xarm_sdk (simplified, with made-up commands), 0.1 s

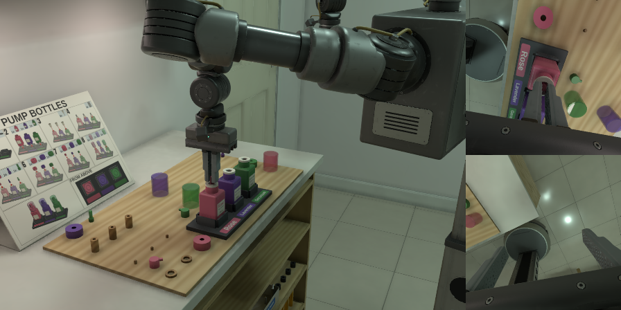R 488 -311 298, 0 0 -100, 0 -100 0, 110. L 416 338 140, 0 0 -100, 97 26 0, 7. Base. Camera -285 1118 595, 59 -72 -36, -77 -63 0
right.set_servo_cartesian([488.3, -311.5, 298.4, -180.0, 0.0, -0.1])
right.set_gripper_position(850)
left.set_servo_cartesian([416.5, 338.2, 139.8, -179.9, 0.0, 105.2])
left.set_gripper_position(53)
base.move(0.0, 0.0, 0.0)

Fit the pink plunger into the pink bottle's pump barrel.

right.set_servo_cartesian([488.5, -311.4, 298.3, -180.0, 0.0, -0.1])
left.set_servo_cartesian([416.7, 338.3, 138.6, -179.9, 0.1, 105.2])
left.set_gripper_position(153)
